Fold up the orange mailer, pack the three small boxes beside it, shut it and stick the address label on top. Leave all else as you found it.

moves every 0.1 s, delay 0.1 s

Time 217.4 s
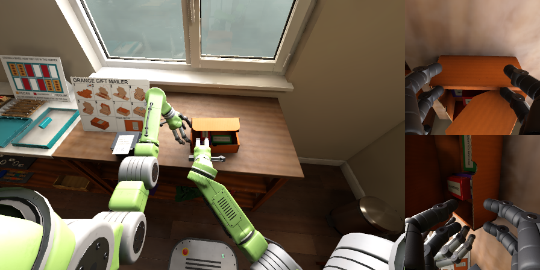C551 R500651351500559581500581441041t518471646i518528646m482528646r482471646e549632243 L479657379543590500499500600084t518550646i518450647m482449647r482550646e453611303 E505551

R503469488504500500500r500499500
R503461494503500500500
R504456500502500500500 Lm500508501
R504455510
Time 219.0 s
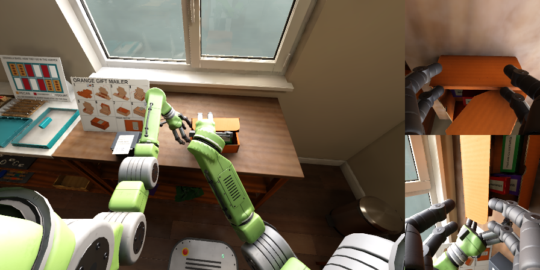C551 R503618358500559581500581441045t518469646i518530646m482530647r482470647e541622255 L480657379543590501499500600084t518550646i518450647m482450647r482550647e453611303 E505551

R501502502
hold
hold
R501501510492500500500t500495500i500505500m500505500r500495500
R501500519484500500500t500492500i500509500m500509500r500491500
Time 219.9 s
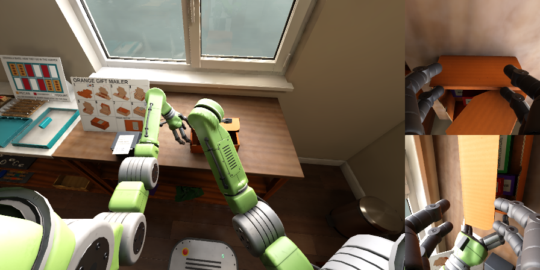C551 R503618367500579561500561421061t518462646i518538646m482539647r482461647e534608274 L480657379543590501499499600084t518550646i518450647m482450646r482550647e453611303 E505551

R502502519482500500500
R501507517482500500500
R501513513482500500500
R502517510483500500500 Lm500510502
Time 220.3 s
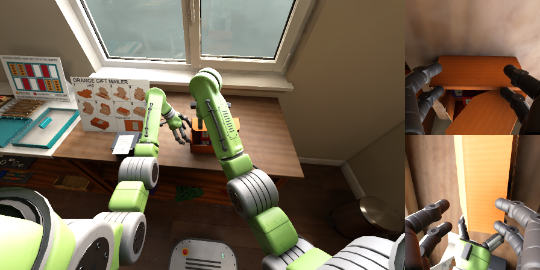C551 R503620373500593537500537407061t518462646i518538646m482539647r482461647e530594289 L480657379543590500500500600084t518550646i518450647m482449646r482550646e453611303 E505551

R501519503488500501500 Lr500503501
R501519498494500501500t500502500i500498500m500498500r500502500
R501520495497500500500t500504500i500494500m500494499r500506499
R501520495t500509499i500487498m500486498r500514498
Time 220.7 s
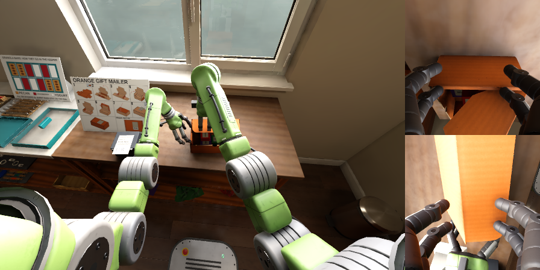C551 R503628373500598522500522402060t518462646i518538646m482538647r482462647e530592292 L480657379543590500500500600084t518550646i518450647m482449647r482549646e453611303 E505551

R501520497501500500500t500514498i500479496m500479496r500521496 Lm500511501
R501520499504500500500t500517496i500476494m500476494r500523494
R501519500509499500500t500496501i500507502m500506502r500493502
R501517501515500500500t500493503i500512504m500511504r500488504 Lr500503501
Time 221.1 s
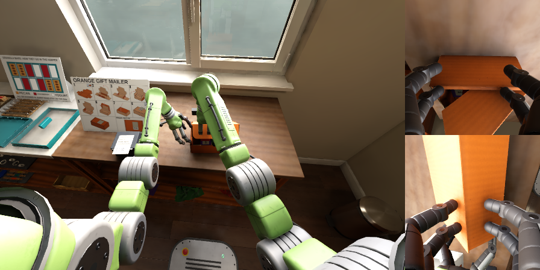C551 R503636372500597525500525403024t518479644i518519643m482520643r482481643e531600288 L480657379543590500500500600084t518550646i518450647m482450647r482550646e453611303 E505551

R501516502517500500500t500492503i500515504m500514504r500486504
R501516504515500500500i500508502m500507502r500496501
R501515507r500501500
R501515509501500500500m500498500
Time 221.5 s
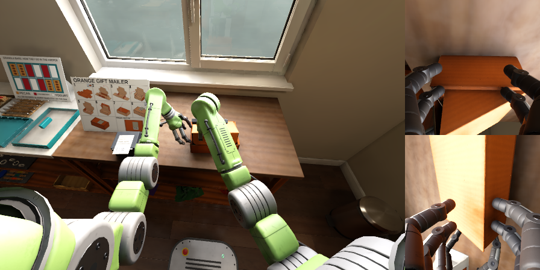C551 R503642373500590544500544410051t518469647i518537647m482537648r482468647e533611280 L479657379543590501499500600084t518550646i518450647m482451646r482551647e453611304 E505551

R501512509i500497500m500496500
Ri500494499m500493499 Lm500507502r500500501
R501502504i500493499m500491499
Ri500492500m500491499 Lm500503502r500497501
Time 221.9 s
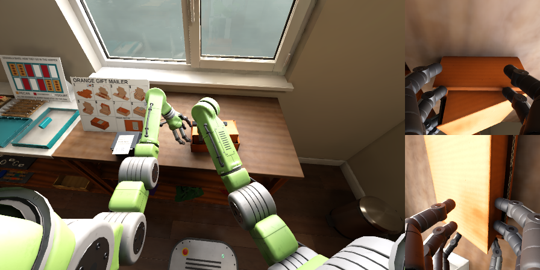C551 R503645374500590543501543410052t518469647i518537647m482538647r482469647e533611280 L479657379543590501499499600084t518550646i518450647m482455647r482554647e453611303 E505551

Ri500492500m500490499 Lm500502502r500496501
R500501503500500501500i500491500m500489499 Lm500501501
R500504501497499501500i500492499m500490499 Lm500499501r500494500
R500507499493498500500i500492499m500490499 Lm500498501r500493500
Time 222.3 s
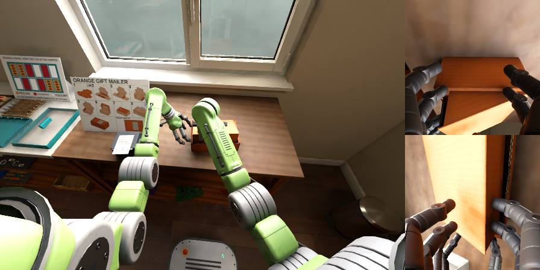C551 R503646374499591542501542409047t518469647i518533647m482533647r482469647e533611280 L480657379543590501499500600084t518550646i518450647m482455647r482554647e453611303 E505551

R500509498492498500500i500494499m500492499 Lm500497501
R501510498493499500500i500496499m500494499 Lm500497501r500492501
R501510496495499500500m500496499 Lm500497501
R501511495496500500500i500498499m500497499 Lm500496501r500492501
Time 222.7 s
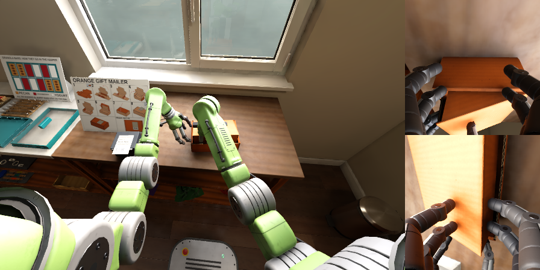C551 R503649371499595532503532405042t518469647i518527646m482527646r482469647e533609282 L480657379543590501499500600084t518550646i518450647m482454646r482553646e453611303 E505551

R501511494493500500500i500499500m500498500 Lm500496501r500492501
R501512494490500500500i500499500m500499500 L501511496m500495501r500491501
R501510495492500500500i500502500m500501500r500502499 L498502497m500494501
R501509496i500503500m500503500r500503499 L495491499500499503500m500494501r500491501
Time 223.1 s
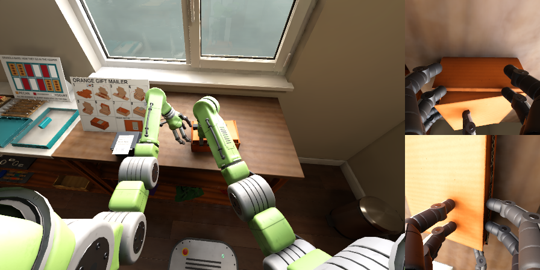C551 R503654368499597522503522403042t518469647i518527646m482526646r482468647e533607284 L479657379543590501499500600084t518550646i518450647m482452647r482551646e453611302 E505551

R501508497i500503501m500504501 L494480501500498502500m500497500
R501507496i500502501m500504501 L494475501500498501500m500501499r500501500
R501506496r500504500 L496484500m500502499r500505500
Rm500501500r500505500
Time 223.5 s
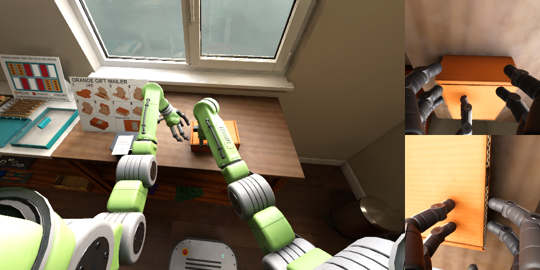C551 R503656367499598521503521402045t518469647i518530647m482530647r482467646e533608283 L476650379541591502496500600084t518550646i518450647m482449647r482545647e452607302 E505551

L500499499r500504500
Rr500506500
hold
hold
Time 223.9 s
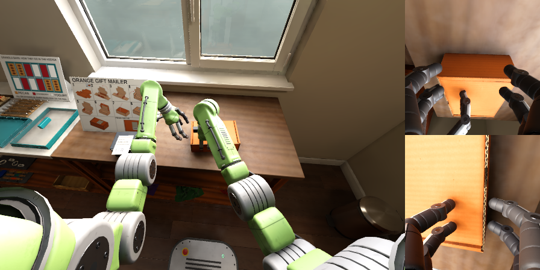C551 R503657367499598521503521402045t518469647i518530647m482531647r482468647e533608283 L476649379541591501496500600084t518550646i518450647m482450647r482549647e452607302 E505551

hold
R500496498500501500500r500505499 L496495493508500502500t500496500i500502499m500503500r500498499
R500491498t500498500i500502500m500502500r500503500 L492490488516500504500t500491500i500508499m500509500r500493499
R502487499500501500500t500492500i500508500m500508500r500493500 L490488484518500505500t500488500i500512500m500512500r500489500
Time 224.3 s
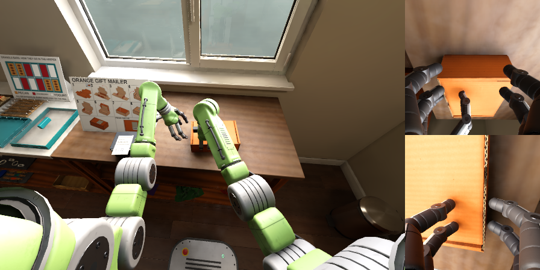C551 R503655366499598521502521402046t518469647i518531647m482531647r482472646e533608282 L474648377538592512496489599077t518546646i518453646m482453647r482547646e452612294 E505551

R506487501501501501500t500488500i500512500m500512500r500485501 L491488484518500506500i500513500m500512500r500488500
R514489505502501502500r500486500 L492492484518499506500t500493500i500512500m500512500r500488500
R521491508503501502500 L494495483517499505500t500491500i500512500m500512500r500488500
R527491511504501503500 L496499481517499505500t500489500i500512500m500512500r500488500
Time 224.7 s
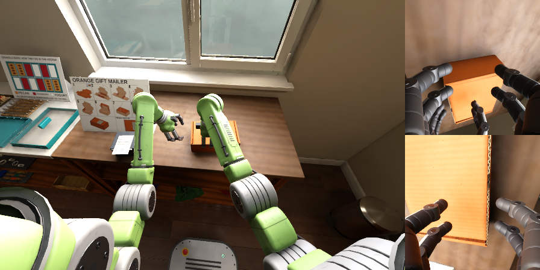C551 R508651369497597523501523403068t518458647i518542647m482542647r482458647e535607283 L470644371530588537497462593051t518535646i518468646m482467647r482533647e452622279 E505551

R530490512504502504500 L498502479517498506500t500488500i500506500m500505500r500490500
R531489512504502504500 L499505476517497506500t500495500i500505500m500505500r500495500
R531489512505501504500 L500506475518497505500t500496500i500503500m500504500r500497500
R531489513505501504500 L500506476518497505500t500497499i500507499m500508499r500494499
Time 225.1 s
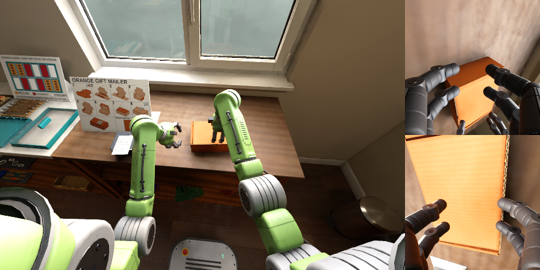C551 R521646375492595529497529404069t518457647i518542647m482543647r482457647e541607284 L469645362521577560498439579033t518525646i518475646m482475647r482524647e453633257 E505551

R531489513504501503500 L499506477518497505500t500498500i500501500m500502500r500499500
R531489513504501503500 L499507477518497506500t500496499i500506498m500506498r500494498
R529490512504501504500 L500508477518497506500t500500501i500498501m500498501r500502501
R526491510504502503500 L500508477518497505500
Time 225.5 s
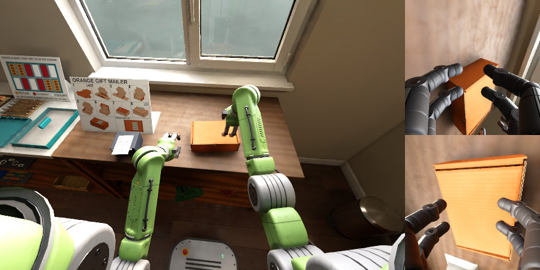C551 R534642381487593535494534406069t518457647i518542647m482543647r482457647e547607286 L468647353512560579501421561025t518521646i518480645m482480646r482520646e451637233 E505551

R520493508504501502500 L499507478517497505500i500497501m500497501r500503501
R511496504 L500504486511498503500
R504498500 L501502495
R501499500500501500500
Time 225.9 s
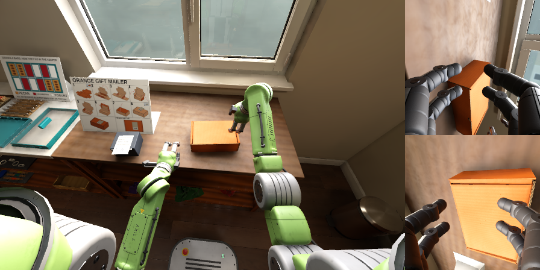C551 R539640384486591538492537407069t518457647i518542647m482543647r482457647e550606287 L468648348507547588504412547029t518523647i518477646m482477647r482523647e446636220 E505551

R500500500 L500501500
hold
hold
hold
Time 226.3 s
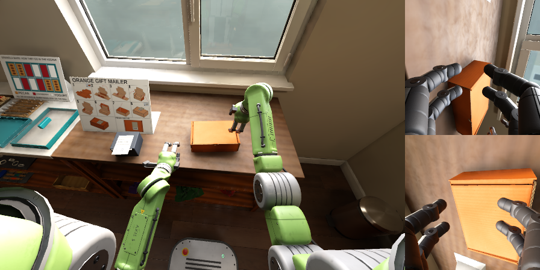C551 R539640384486591538492537407069t518457647i518542647m482543647r482457647e550606287 L468649348507548588504412547030t518523647i518477646m482477647r482523647e446636219 E505551

R500499497
R499498496
R499498497
R500498498
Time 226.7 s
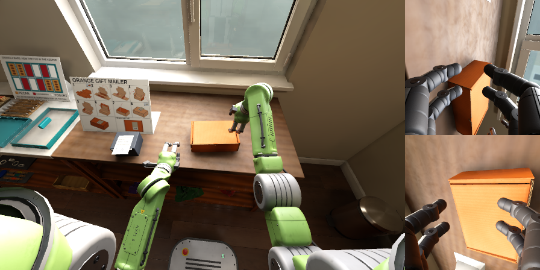C551 R539639383486591538492537408069t518457647i518542647m482543647r482457647e550607286 L468649348507548588504412547030t518523647i518477646m482477647r482523647e446636220 E505551

hold
hold
hold
B498506502
B496517505
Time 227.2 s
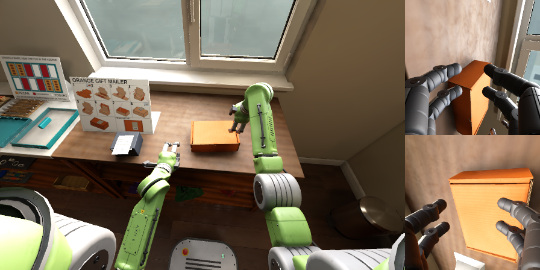C551 R539639383486591538492537407069t518457647i518542647m482543647r482457647e549606286 L468649348507548588504412547030t518523647i518477646m482477647r482523647e445636219 E505551

B492530508
B489541511
B486549514
R495498498 B485555516
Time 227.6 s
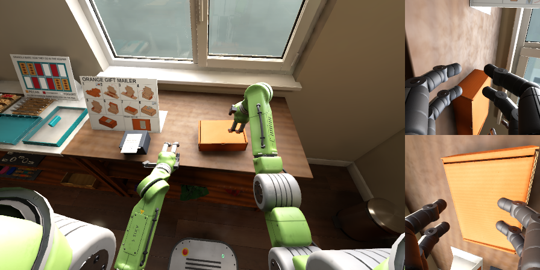C551 R538639383485591538492537407069t518457647i518542647m482543647r482457647e544606285 L467649347507548588504412548030t518523647i518477646m482477647r482523647e442636218 E505551

B485557516
B485556516
B486551515
B488544513
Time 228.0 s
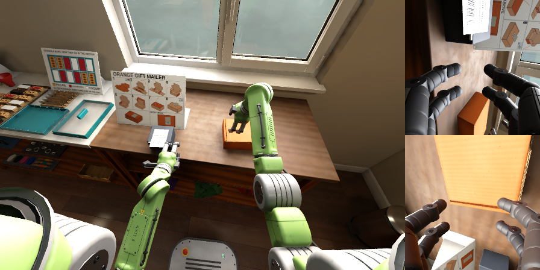C551 R539639383486591538492537407069t518457647i518542647m482543647r482457647e548606286 L468649348507548588503412547030t518523647i518477646m482477647r482523647e445636219 E505551

B491534510
B494523507
B497511503
hold
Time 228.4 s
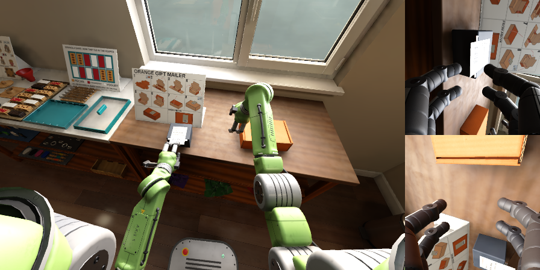C551 R540639383486591538492537408069t518457647i518542647m482543647r482457647e552606287 L469649348508547588503412547030t518523647i518477646m482477647r482523647e448637220 E505551

hold
hold
hold
hold
